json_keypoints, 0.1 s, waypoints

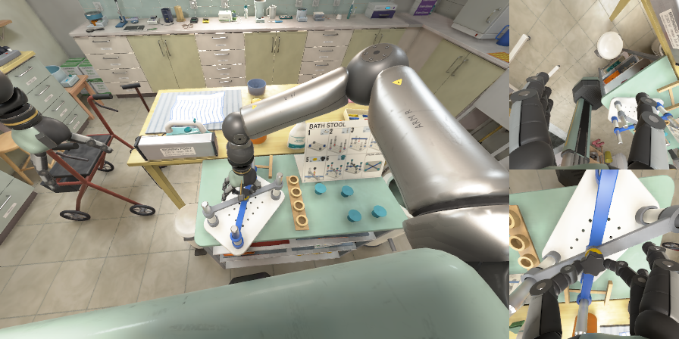R 460 -26 171, 0 0 -100, 9 100 0, 29, tips 0 -25 144, 23 77 145, 0 21 146, -23 77 145. L 516 429 365, -1 0 -100, 65 -76 -1, 126, tips 0 76 145, 23 -74 147, 0 -74 147, -23 -74 147. Base. Camera 128 -10 760, 59 -10 -80, -16 -99 0
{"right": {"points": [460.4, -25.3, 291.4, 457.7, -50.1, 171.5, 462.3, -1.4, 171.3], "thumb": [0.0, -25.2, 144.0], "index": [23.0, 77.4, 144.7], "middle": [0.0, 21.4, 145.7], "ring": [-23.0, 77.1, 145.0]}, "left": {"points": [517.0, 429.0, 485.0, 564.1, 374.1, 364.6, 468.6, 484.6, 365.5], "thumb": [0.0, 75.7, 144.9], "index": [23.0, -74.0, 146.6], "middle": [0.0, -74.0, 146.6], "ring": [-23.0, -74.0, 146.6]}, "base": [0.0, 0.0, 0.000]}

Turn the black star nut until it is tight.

{"right": {"points": [460.3, -25.0, 293.2, 458.9, -42.8, 173.4, 461.3, -8.6, 173.1], "thumb": [0.0, 4.1, 130.8], "index": [23.0, 78.2, 144.6], "middle": [0.0, -22.0, 120.7], "ring": [-23.0, 77.7, 144.9]}, "left": {"points": [517.8, 429.4, 485.5, 564.9, 374.6, 365.1, 469.4, 485.1, 366.0]}, "base": [-0.1, -0.1, 0.000]}
